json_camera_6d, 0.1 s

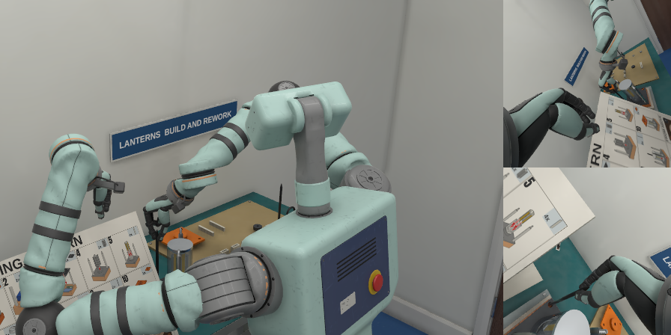R -220 158 1642, -7 92 38, -89 -23 40, 0, tips 13 30 105, 14 45 106, 6 36 58. L -295 84 1402, -4 84 54, -6 54 -84, 9, tips 13 -29 105, 18 -50 105, 4 -50 106. Base. Camera 957, 5 -92 -39
{"right": {"position": [-0.220, 0.158, 1.642], "rotation": [-0.460, 0.310, -0.832, -0.885, -0.231, 0.403], "gripper": 0.000, "thumb": [0.013, 0.030, 0.105], "index": [0.014, 0.045, 0.106], "middle": [0.006, 0.036, 0.058]}, "left": {"position": [-0.295, 0.084, 1.402], "rotation": [0.997, 0.067, -0.030, -0.061, 0.536, -0.842], "gripper": 0.009, "thumb": [0.013, -0.029, 0.105], "index": [0.018, -0.050, 0.105], "middle": [0.004, -0.050, 0.106]}, "base": [0.000, 0.000, 0.000]}

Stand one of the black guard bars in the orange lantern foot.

{"right": {"position": [-0.220, 0.160, 1.643], "rotation": [-0.460, 0.310, -0.832, -0.885, -0.231, 0.403], "gripper": 0.001, "thumb": [0.013, 0.035, 0.103], "index": [0.014, 0.040, 0.104], "middle": [0.006, 0.036, 0.058]}, "left": {"position": [-0.295, 0.084, 1.402], "rotation": [0.997, 0.068, -0.030, -0.061, 0.535, -0.842], "gripper": 0.008, "thumb": [0.013, -0.029, 0.105], "index": [0.018, -0.050, 0.105], "middle": [0.004, -0.050, 0.106]}, "base": [0.000, 0.000, 0.000]}
